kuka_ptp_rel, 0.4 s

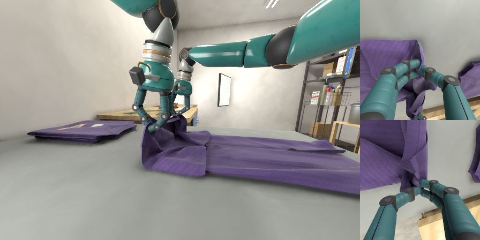R joints 100 66 -60 74 89 -84 -13, 655 -281 101, 20 12 -97, 70 67 23, 0, tips 0 -6 142, 12 7 144, -12 7 144. L joints 142 20 -101 83 -74 72 134, 480 -120 103, 22 7 -97, 67 71 20, 0, tips 0 5 141, 12 -7 144, -12 -7 144. Torso joints 388. Base. Head -28 10. Camera 178 -44 169, 87 -46 -17, -47 -88 0

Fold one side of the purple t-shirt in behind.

R: PTP_REL {A1 -4.23, A2 8.98, A3 2.48, A4 7.83, A5 4.31, A6 1.01, A7 -2.45}
L: PTP_REL {A1 4.40, A2 -6.64, A3 0.29, A4 -1.03, A5 1.37, A6 0.46, A7 6.30}
L: SET_index({index_x 0.0, index_y 1.2, index_z -0.1})
L: SET_middle({middle_x 0.0, middle_y 1.1, middle_z -0.4})
